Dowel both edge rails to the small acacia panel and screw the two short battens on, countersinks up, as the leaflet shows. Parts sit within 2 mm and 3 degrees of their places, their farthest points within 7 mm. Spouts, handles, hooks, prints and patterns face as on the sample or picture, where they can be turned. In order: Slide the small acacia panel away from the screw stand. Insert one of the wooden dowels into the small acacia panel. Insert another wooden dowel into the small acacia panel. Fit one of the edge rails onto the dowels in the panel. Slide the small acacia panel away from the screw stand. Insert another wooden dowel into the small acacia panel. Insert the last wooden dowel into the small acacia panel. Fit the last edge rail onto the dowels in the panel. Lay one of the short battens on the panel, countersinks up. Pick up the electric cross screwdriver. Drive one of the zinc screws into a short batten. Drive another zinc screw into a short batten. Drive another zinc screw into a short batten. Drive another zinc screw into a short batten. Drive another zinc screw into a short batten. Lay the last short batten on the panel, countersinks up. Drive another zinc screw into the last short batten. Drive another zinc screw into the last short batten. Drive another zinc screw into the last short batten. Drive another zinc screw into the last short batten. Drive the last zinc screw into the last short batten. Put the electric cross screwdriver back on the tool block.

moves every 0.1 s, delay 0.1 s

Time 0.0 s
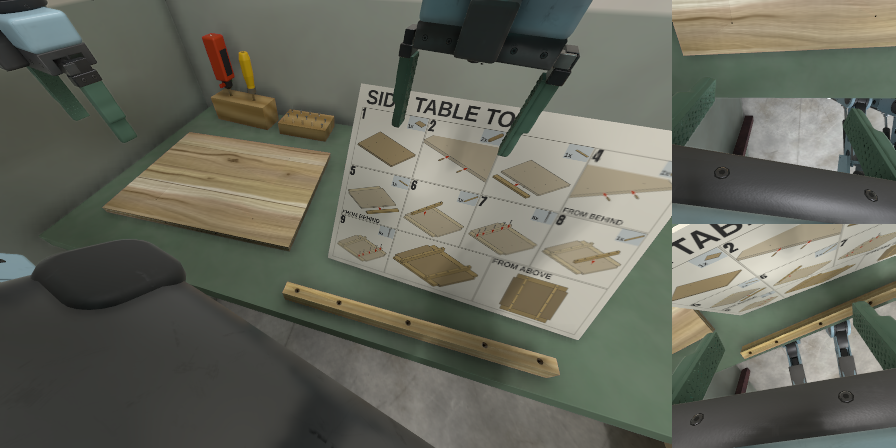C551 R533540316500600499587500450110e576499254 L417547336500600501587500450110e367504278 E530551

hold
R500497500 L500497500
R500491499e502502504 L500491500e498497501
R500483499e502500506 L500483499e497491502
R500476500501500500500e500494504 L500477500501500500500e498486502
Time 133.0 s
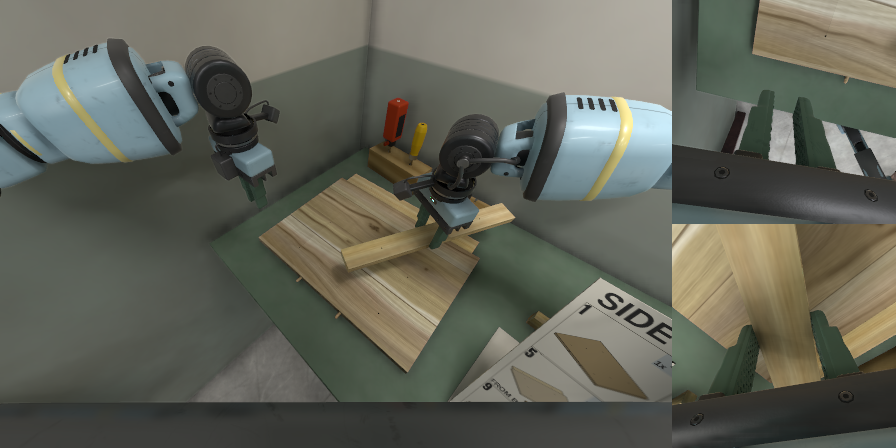C550 R547606330501600500464500593045e610531287 L463586339500600500573501432018e399536294 E500550

R448500510500482500500
R452499510500483501500
R459499509500484501500
R476499505501480500500
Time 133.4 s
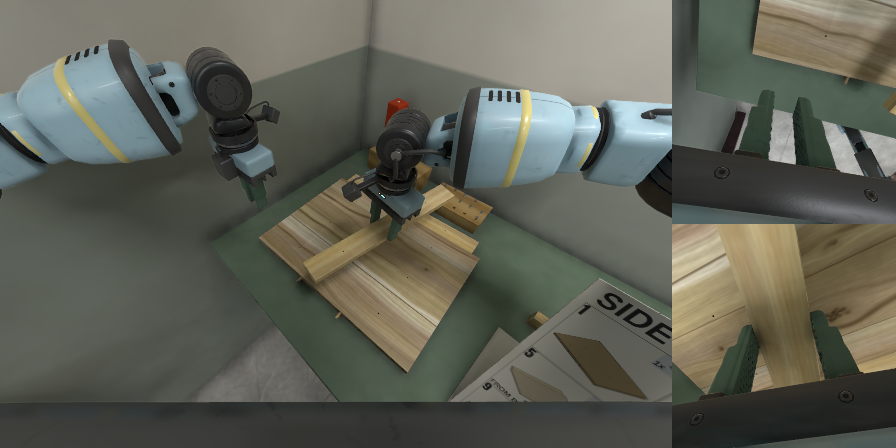C550 R525606335500600500440500580045e592533297 L463587339500600500573500432018e399536294 E500550

R493499501501474500500
R501499500500467500500
R502499501500462499500e500499500
R501500501500460499500
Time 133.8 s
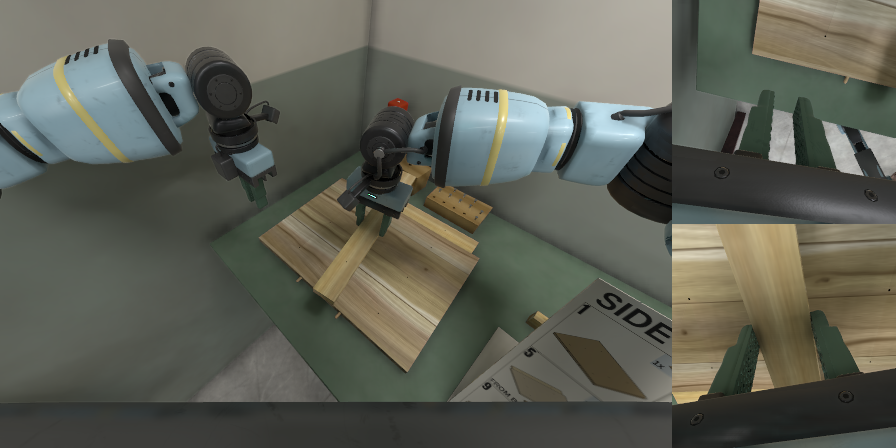C550 R521606336500600500412500547045e586534299 L463587339500600500573500432018e399536295 E500550

R500499500500459500500
R500499500500458500500
R500500500501458499500
R500500500501459499500
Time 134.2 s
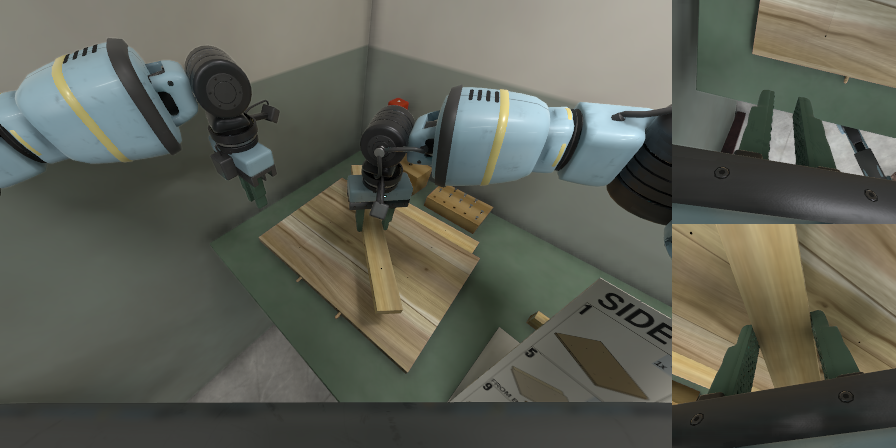C550 R521605336500600500401500485045e586535299 L463586339500600500573500432018e399535294 E500550

R500499499500460500500
R500499500500464500500e500499500
R500500500500471500500
R500499500500484500500
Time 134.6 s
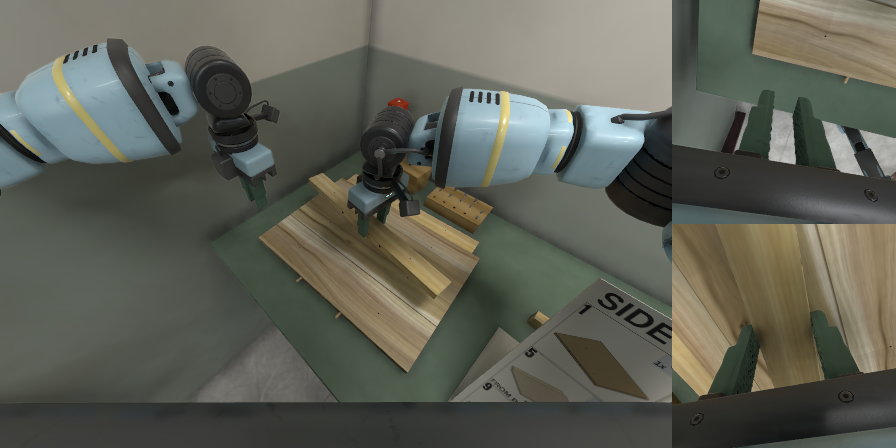C550 R521605336500600501425501434045e587535299 L463586339500600500573500432018e399535294 E500550

R500500500500495500500
hold
hold
R500499500500488500500
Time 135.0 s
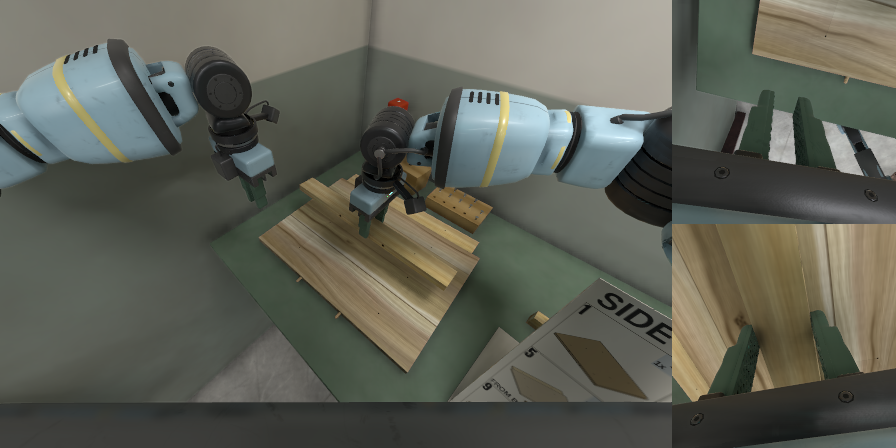C550 R521606336500600500432500427045e587536299 L463587339500600500573500432018e399535294 E500550

R500499500500474499500
R500499500500465499500
R500500500500461500500
R500500500500459500500
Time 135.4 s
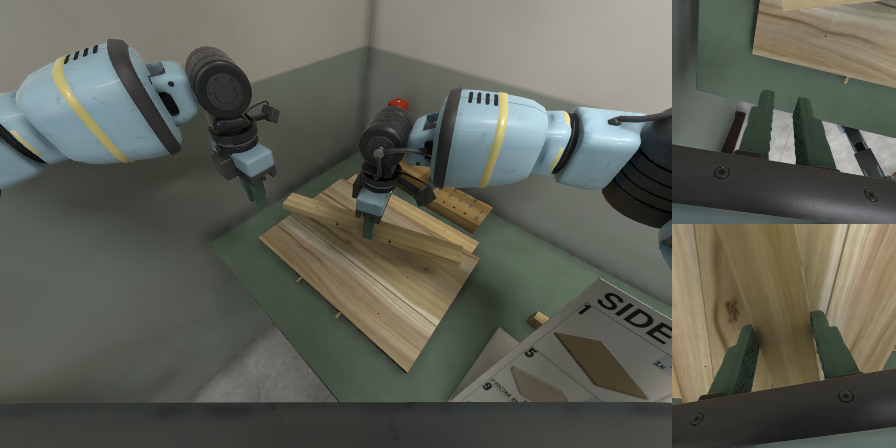C550 R521606336501600500467501406045e587536299 L463587339500600500573500432018e399535294 E500550

R500499500500458500500
R500499500500457499500e500498500
R500500500500457499500
R499499500500457500500
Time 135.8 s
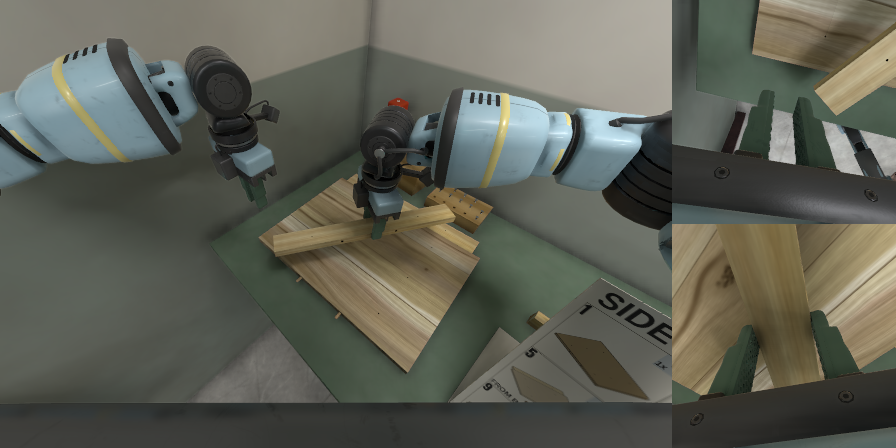C550 R521605336501600500531500405045e587536299 L463586339500600500573500432018e399535294 E500550

R500498500500458500500
R501500500500458499500
R500500500500457499500
R500500500500457500500e500499500
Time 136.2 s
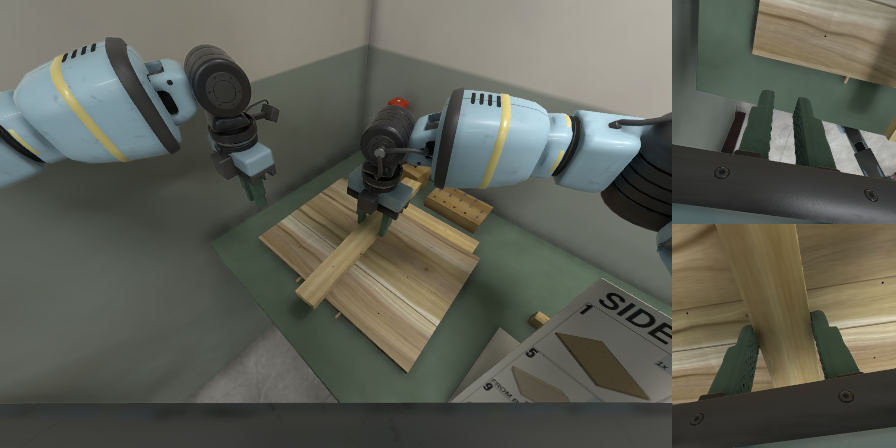C550 R521605336501600501583500444045e587537299 L463586339500600500573500432018e399535294 E500550

R500499500500458500500
R500499500500464499500
R498500497500470499500
R487501488500477500500
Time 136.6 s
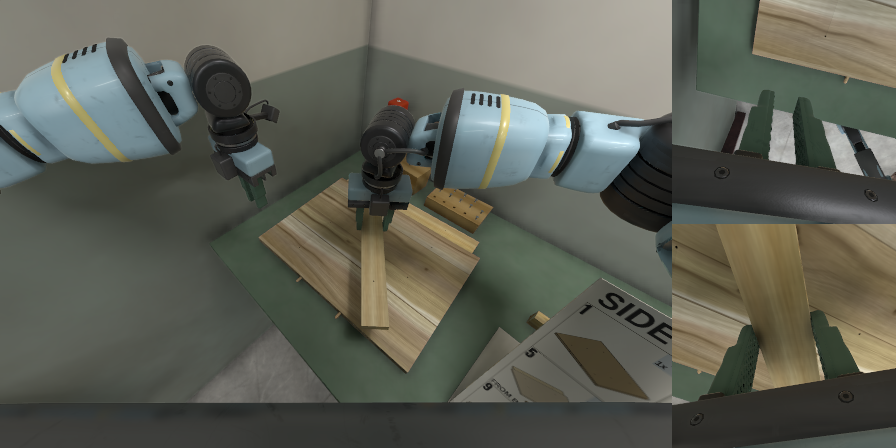C550 R521605336501600501600499499045e587538299 L463586339500600500573500432018e399535294 E500550

R476503478499482500500
R469504472499484500500
R467504470500483501500
R467504470500483501500
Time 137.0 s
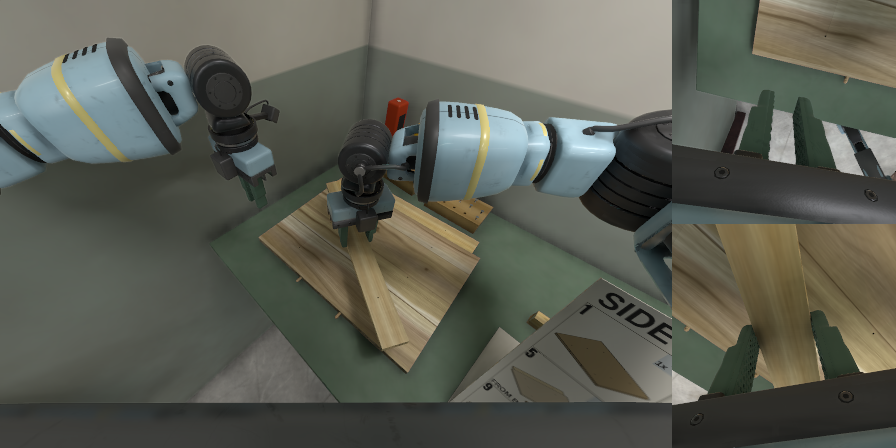C550 R510607326500600500596500528045e583539300 L463586339500600500573500432018e399535294 E500550

R467504469499483501500
R467504469499483500500e475500503
R467504469499483500500e471500503
R467504469499483501500
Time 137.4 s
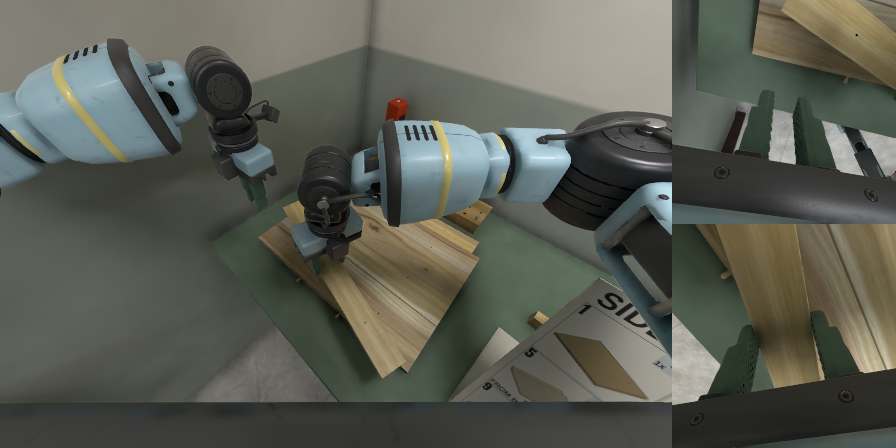C550 R495609313499600499585501552045e572540302 L463586339500600500573501432018e399536294 E500550

R469506471500484501500
R475512478500487501500
R484521484499491500500
R492526493
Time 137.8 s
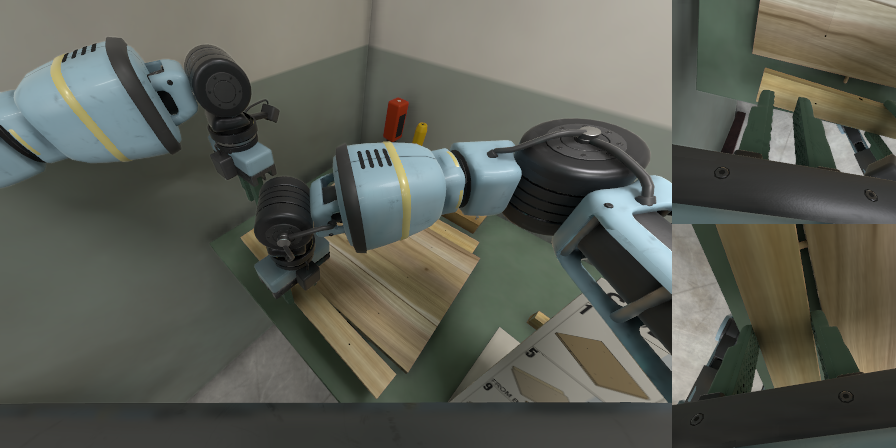C550 R483613302499600498572502570045e561542303 L463586339500600500573500432018e399535294 E500550

R498525499
R500515500
hold
R500500500
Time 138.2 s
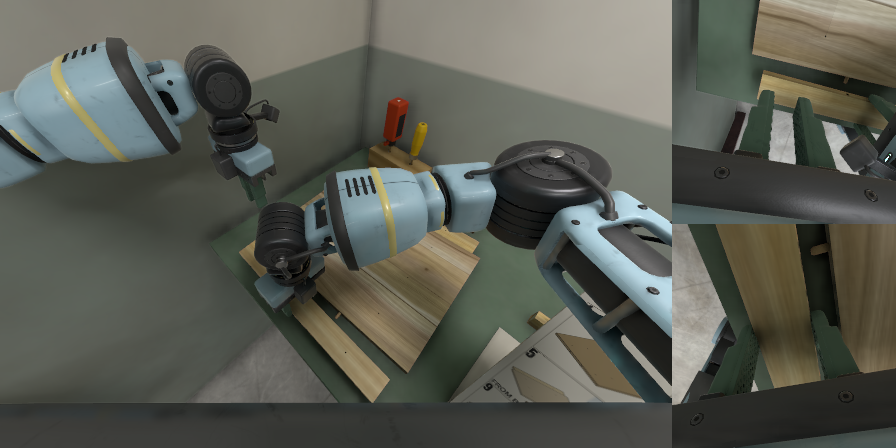C550 R482622300499600498570503571045e557548302 L463586339500600500573500432018e399535294 E500550

hold
hold
hold
R501499500
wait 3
R501506502501497500500
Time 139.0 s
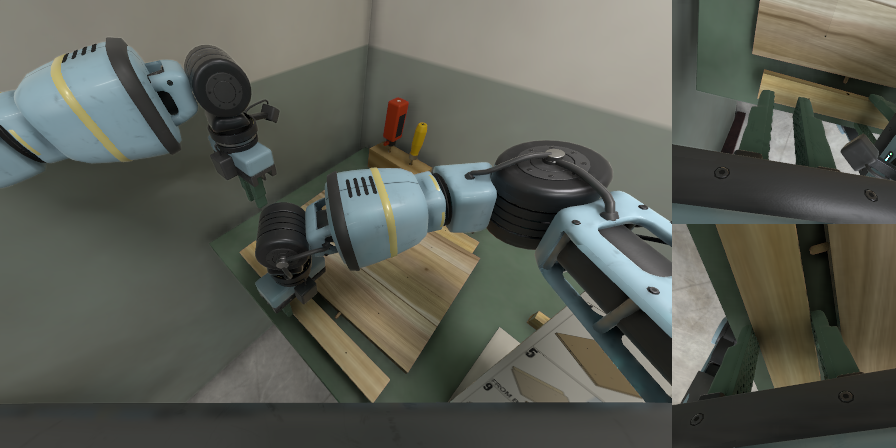C550 R482622301499600498570503571045e558548302 L463586339500600500573500432018e399535294 E500550

R502513504501495500500
R501512503
R500506501500499500500
R500504500
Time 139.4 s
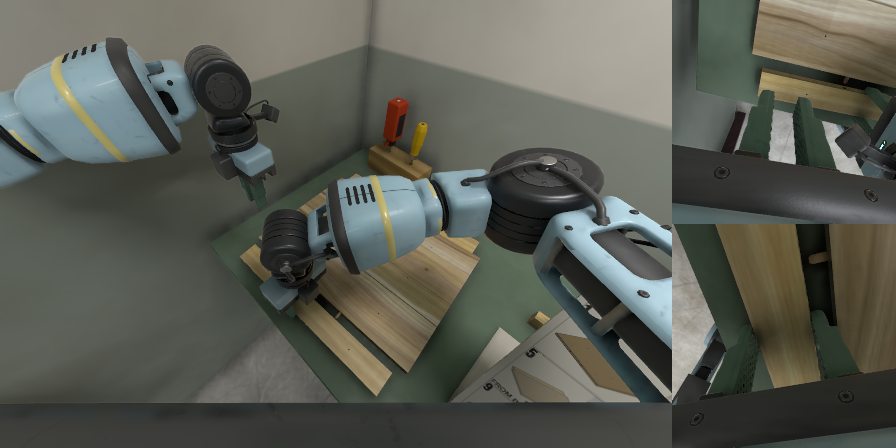C550 R483626302499600499567502574045e558550302 L463586339500600500573500432018e399535294 E500550

R500504500
hold
hold
R501500501
R502499502
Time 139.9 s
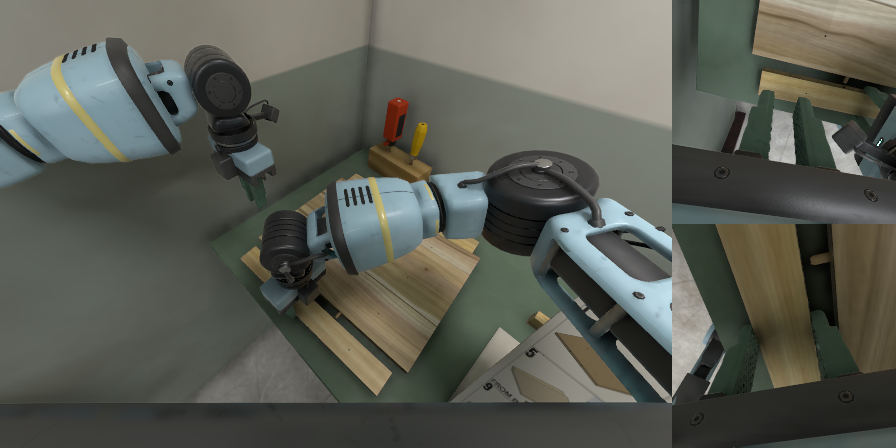C550 R483627302499600498567502574045e557551302 L463586339500600500573500432018e399535294 E500550

R503499503
R503499503
R502499503
R502500504
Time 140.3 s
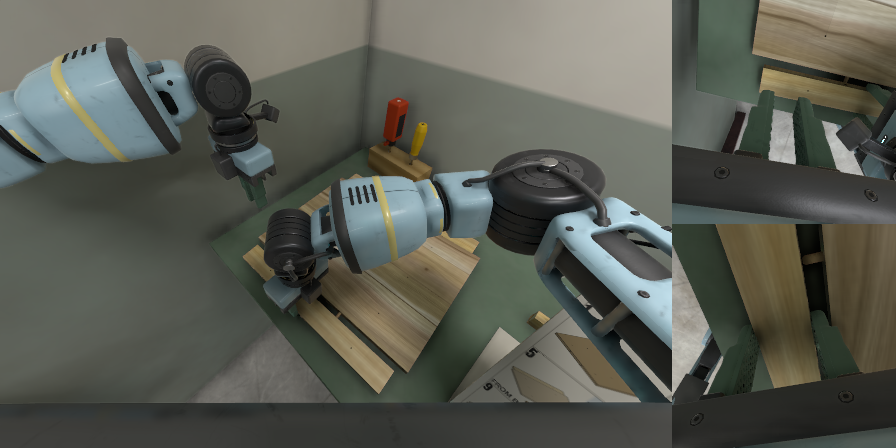C550 R484627302499600498567502574045e558551302 L463586339500600500573500432018e399535294 E500550

R502500504
hold
hold
R501500501
R500500500501499500510
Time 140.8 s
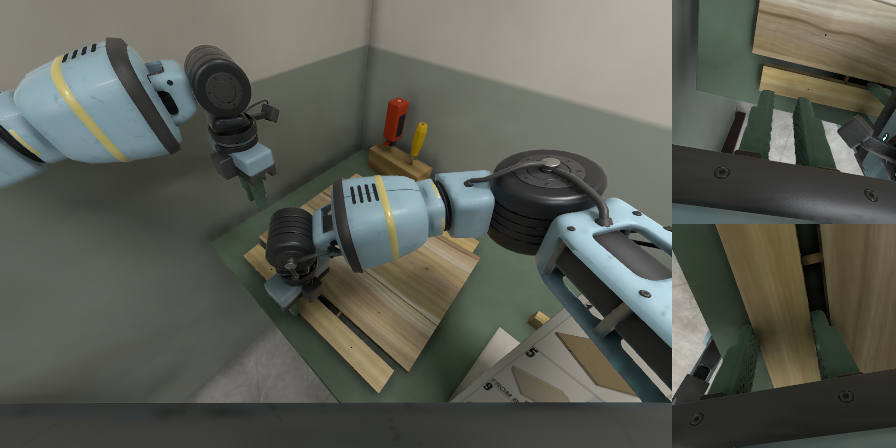C550 R484627303498600498568503574045e559551302 L463586339500600500573500432018e399535294 E500550

R500500500501499500506
hold
hold
hold
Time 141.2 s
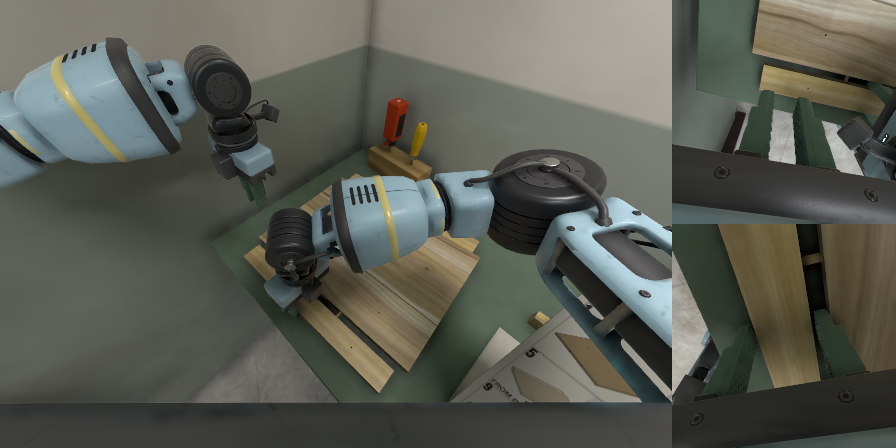C550 R484627303499600499567502574051e559551302 L463586339500600500573500432018e399535294 E500550

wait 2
R500489499
R501478500
R505471504500503500500
R511471509500506500460
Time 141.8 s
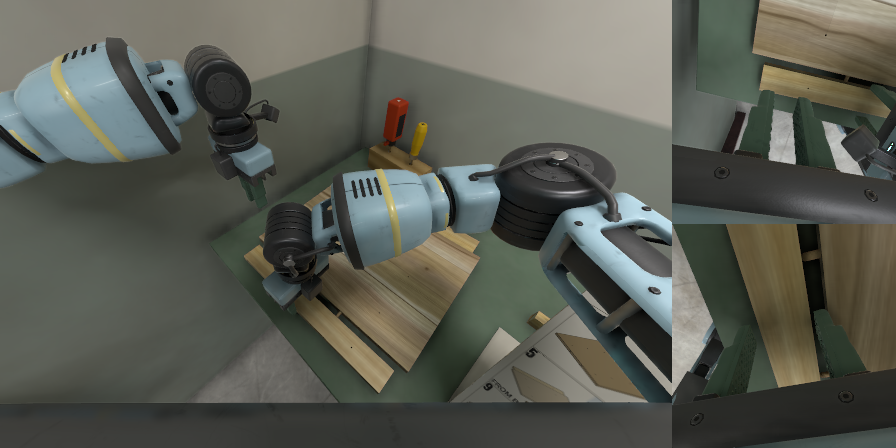C550 R484622303498600499567502574051e560548302 L463586339500600500573500432018e399535294 E500550

R521482517500511500460
R529494524500516500460 L501502498500500500482
R532499527499518500464e528495498 L505509485
R532499527500518500500 L510517471500501500500
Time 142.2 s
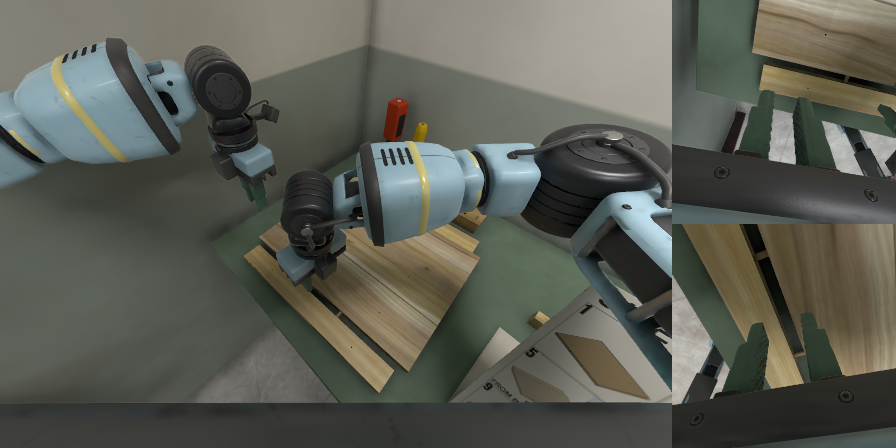C550 R493614310498600499578502562022e569543303 L463586339500600500573500432012e399535294 E500550

R532499526500518499500 L514523462
R532500526500518499500 L515526459
R532499527500518500500 L516525458
R532499527500518500500 L516525458e502510501
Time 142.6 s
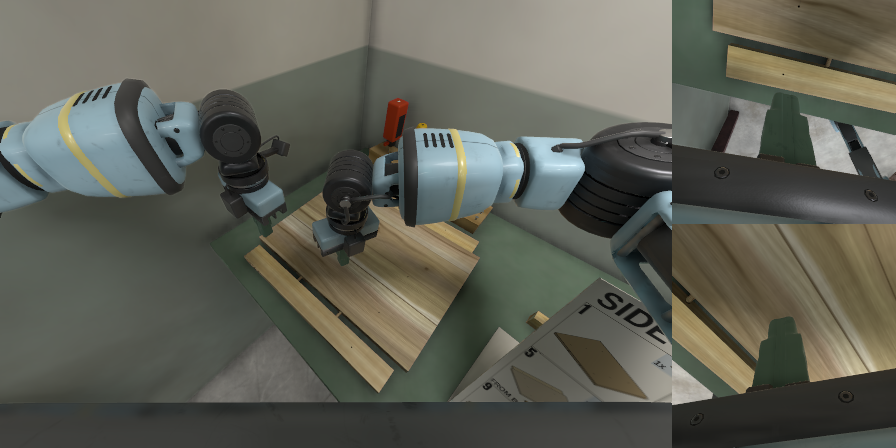C550 R507614321499600499592501539000e580542301 L468596324500600501573501431000e397540293 E500550

R532499526500518499500 L516525457499501500500
R532499527500518499500 L516525458
R532499527500518500500 L514526461
R532500526500518500500 L512527467
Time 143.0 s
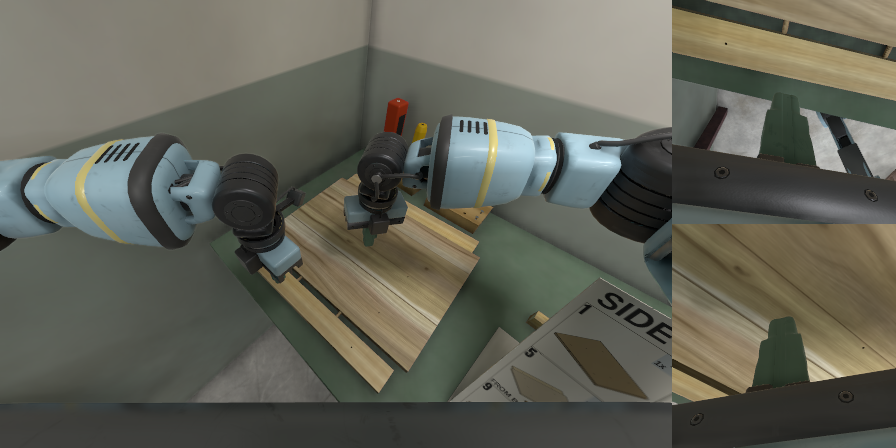C550 R521614333499600499599501512000e588542299 L475607305500600500572500431000e398546294 E500550

R532500526500518500500 L508528480
R532499527500518500500 L503526492
R532499527501518499500 L500516498
R532499526501518499500 L500505500
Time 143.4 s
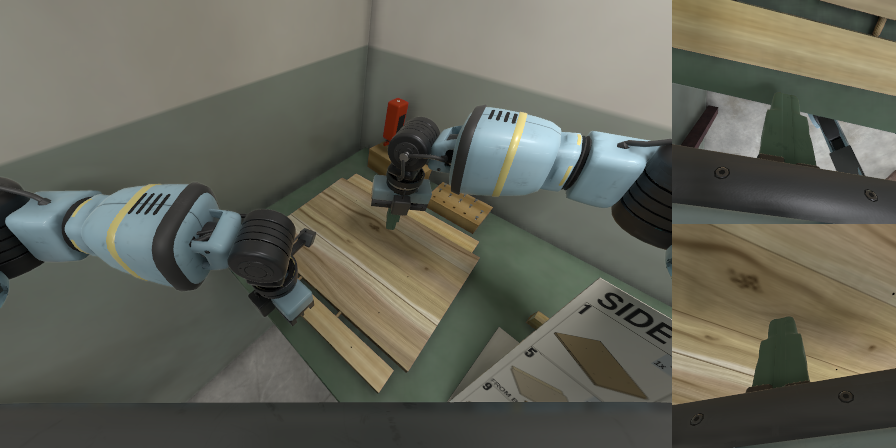C550 R535613345499600499599501484000e594543297 L478619295500600500572500431000e401554295 E500550

R532499526500518500500e503498499
R532500526500518500500 Le501496501
R532499527500518500500
R532500526500518500500
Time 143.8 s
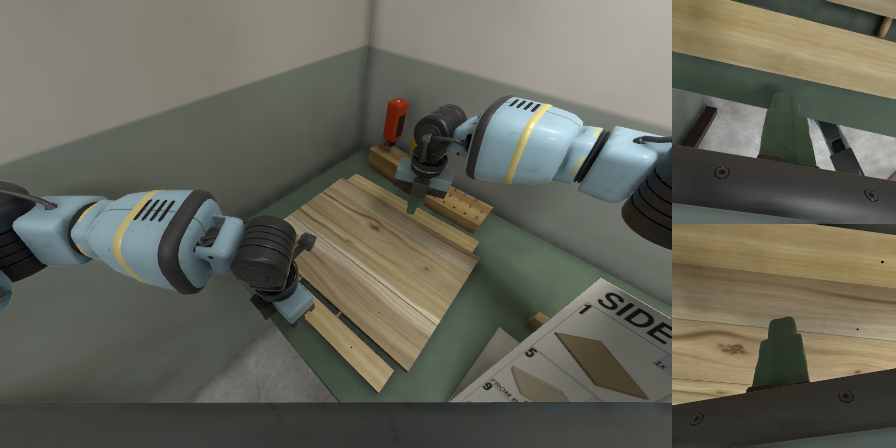C550 R549613356500600500590500457000e595543296 L478620295500600500572500431000e402554295 E500550

R530502525501517500500
R527505523501515499500
R517514515500510499500
R506522506
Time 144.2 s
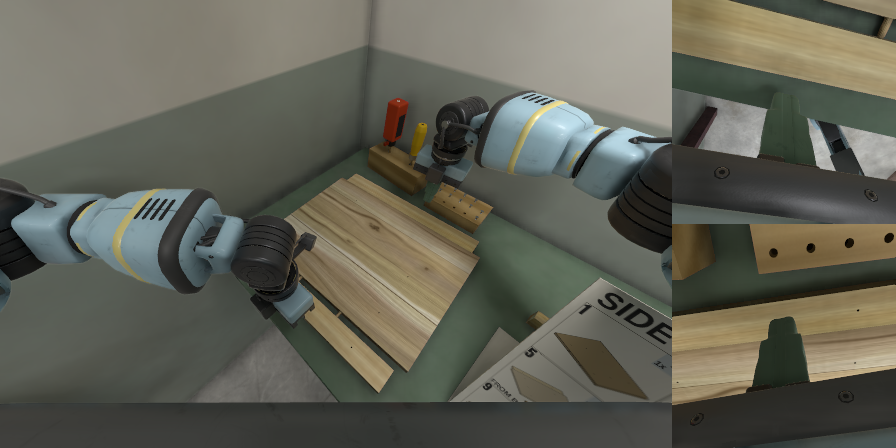C550 R563614367500600500577500436000e593545297 L478620295500600500572500431000e402553295 E500550

R501517501
R501506500501500500500
R500500500 L500500500
hold
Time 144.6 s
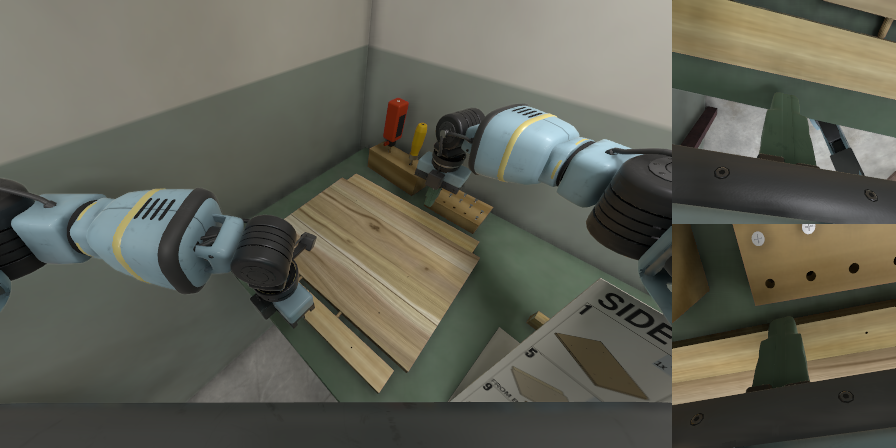C550 R565620369500600500574500433000e591549298 L478620295500600500572500431000e402553295 E500550

hold
hold
R503509500 L502507499
R505517499499501500500 L505514498
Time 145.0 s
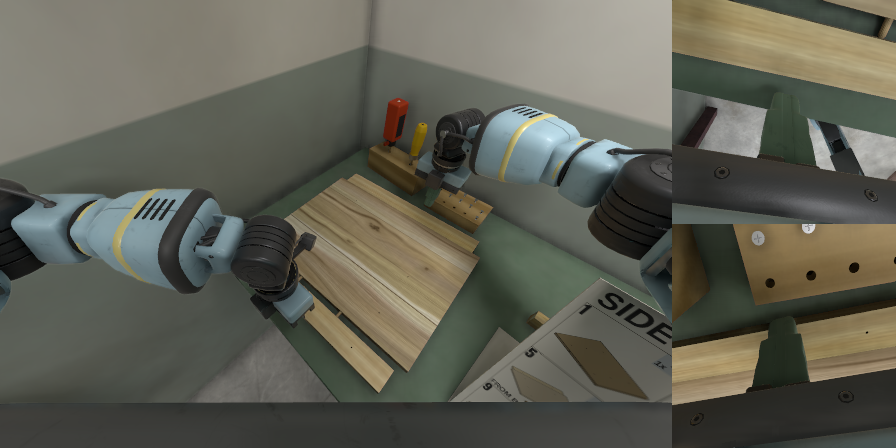C550 R565620369500600501574501433000e591549298 L479620295500600500572500431000e402554295 E500550

R503520499 L504518499
R501517500 L502516501501499500500
R499511499 L502510501
R498504498 L503503503
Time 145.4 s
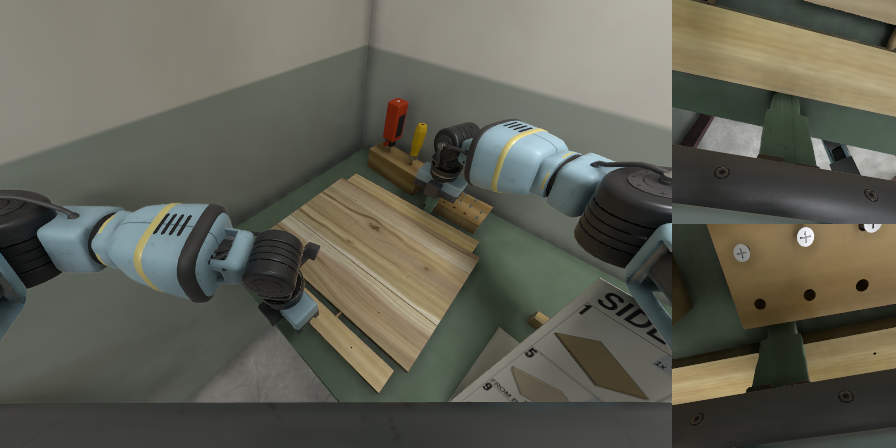C550 R566628368500600500574500432000e589553298 L480628295500600500573500431000e404558295 E500550

L504500504
L504500504
L504500504
L504500504
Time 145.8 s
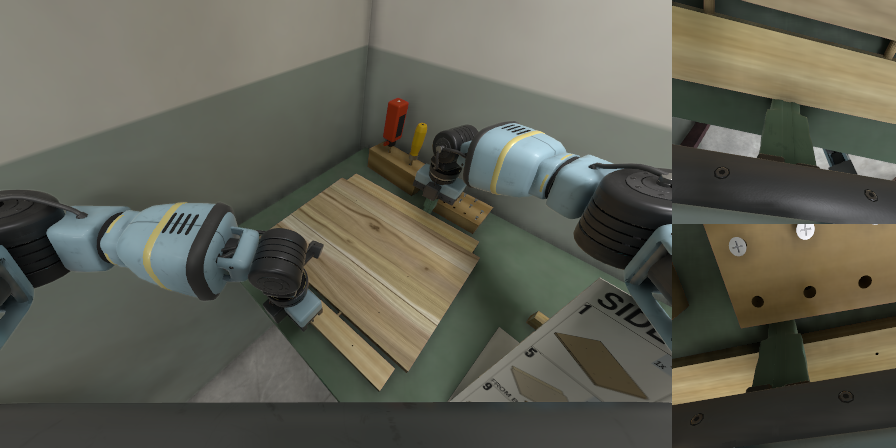C550 R565629368500600500574500432000e589553298 L481628296500600500573500431000e405558296 E500550

hold
hold
L502500503
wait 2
R498500498 L505500505
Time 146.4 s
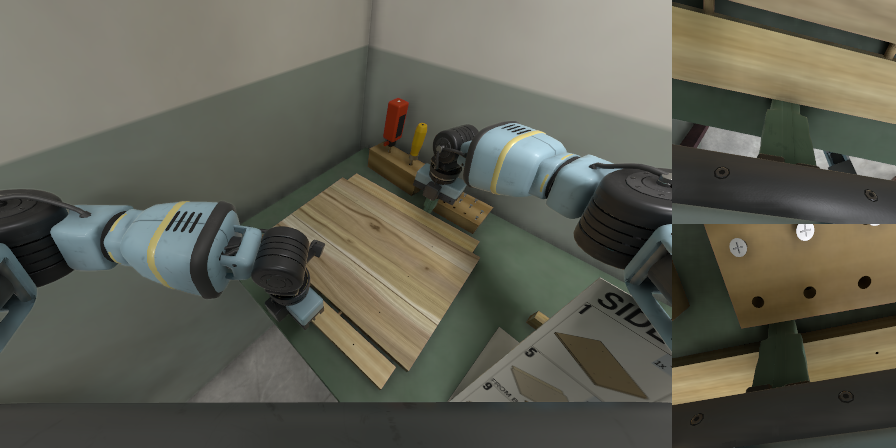C550 R566629368500600500574500432000e589553298 L482628297500600500573500431000e406558296 E500550

R496500497 L507500507
R494500495 L509500508
R491500494 L510500509
R489500493 L511500510
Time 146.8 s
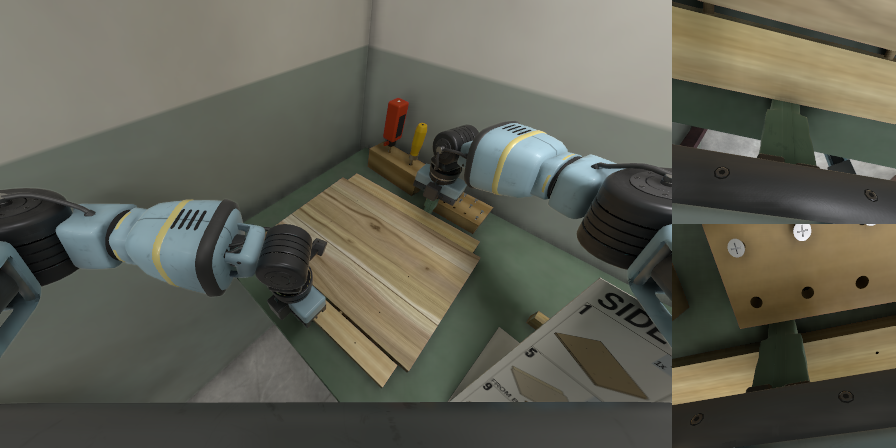C550 R566629368501600501573500432000e590553297 L483628298499600499573500432000e407558296 E500550

R487500492 L513500512
R486501491
hold
R485501492
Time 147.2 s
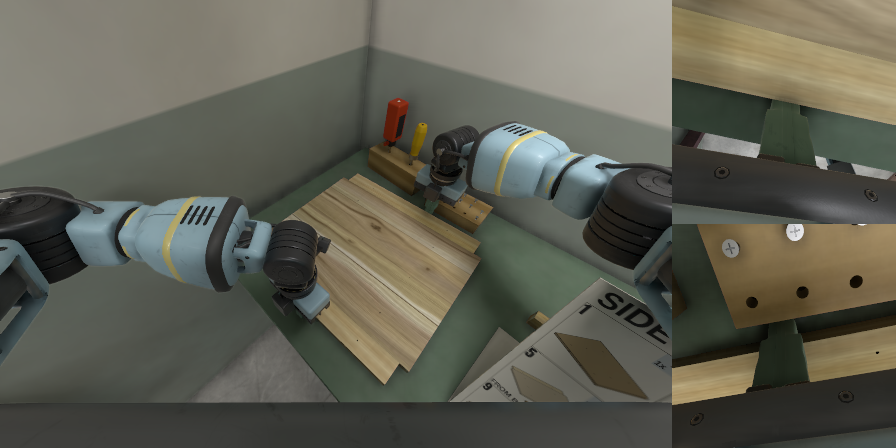C550 R566628368503600502573500431000e591552297 L484628299497600498573501431000e409558297 E500550

hold
hold
R484501491 L512500510
R482501490 L513500511
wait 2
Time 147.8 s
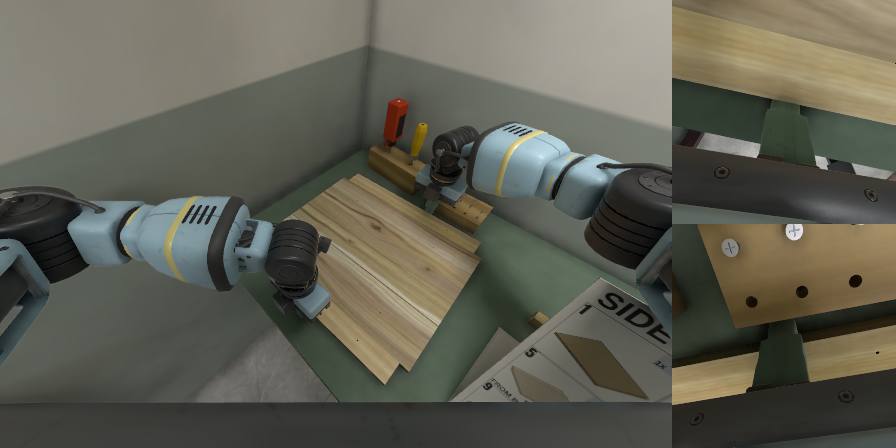C550 R566628368503600503573500431000e592552297 L484628299497600497573501431000e410558297 E500550

R491500496 L506500505
R500497501 L500497499
R503482502498498503500 L498485497e492489499
R504464499499497501500 L500472494501502499500
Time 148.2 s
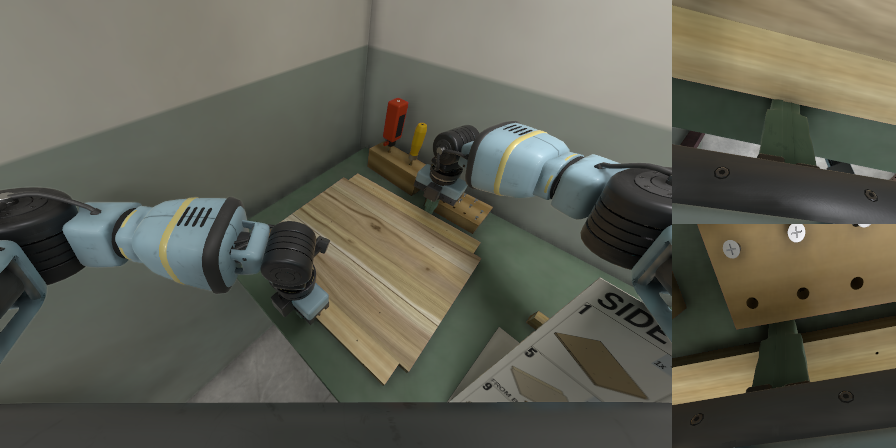C550 R566628368501600501574500432000e590553297 L484627298499600500573500432000e408558296 E500550

R502456488499492500500 L512470489500505500500
R499456478499487500500 L526476482500508500500
R499457473500483500500 L534481479500509500500
R498458471500482500500e527473485 L536484478500510500500
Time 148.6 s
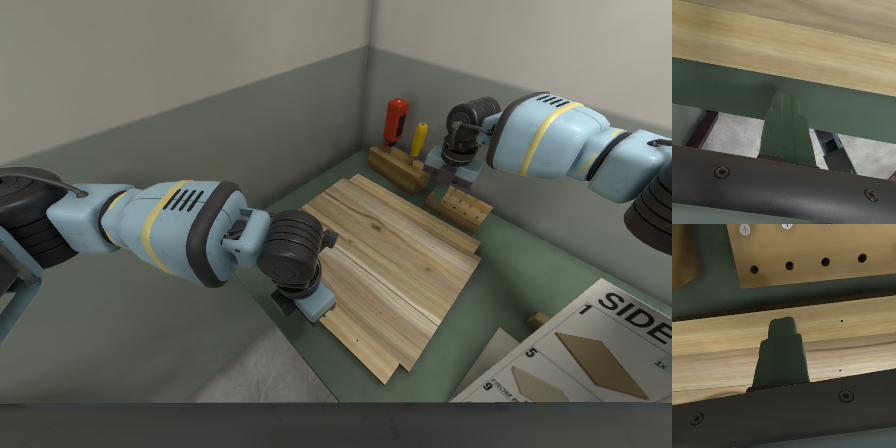C550 R567611363501600500581500441000e599543295 L489616294500600500568500427000e412552299 E500550

R497458471500482500500 L536486478500511500500
R497457470499481500500 L536487478500510500500
R498458470499481500500 L532488480500509500500
R498458471499482500500 L527490484500508500500e532494502
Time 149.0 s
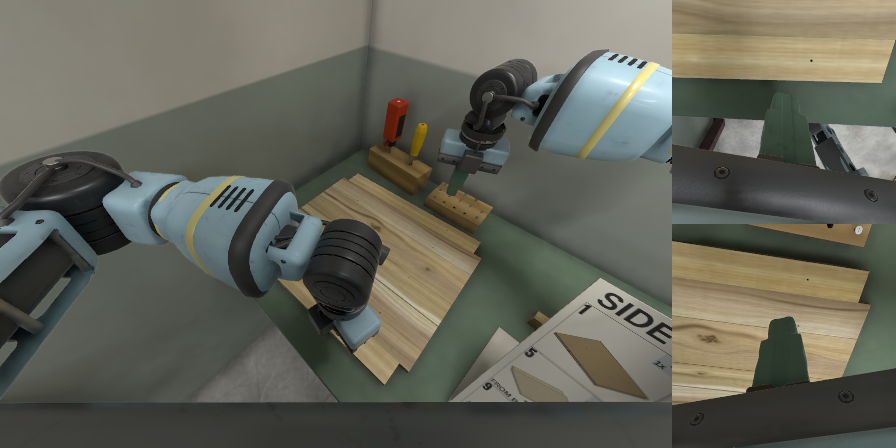C550 R565592351500600501594500466000e610533288 L505609284500600500556501417000e430550303 E500550

R497458470499482500500 L515495491e518494501
R496457470500481500500
R497458470499481500500 L500500500
R497458471499482500500
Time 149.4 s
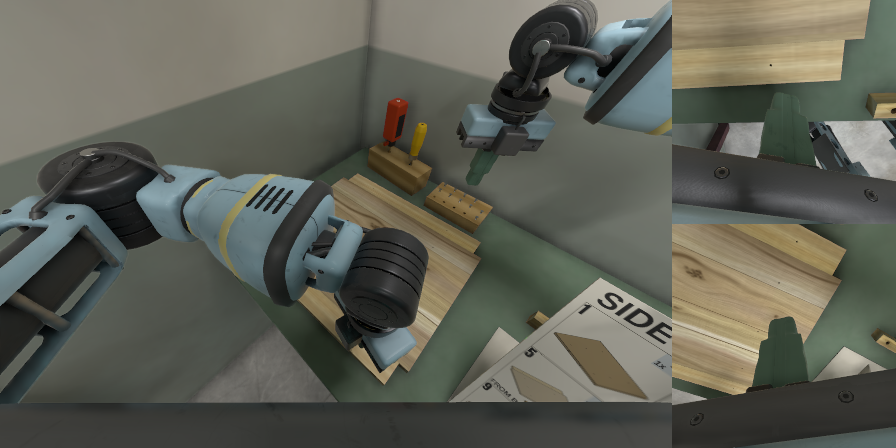C550 R564573338500600501600500494000e616525281 L512607279499600501550501413000e439548303 E500550

R497458471499482500500e506482488
R497459471500482499500e505481488
R497463473500483499500e503484490
R498469478499486500500
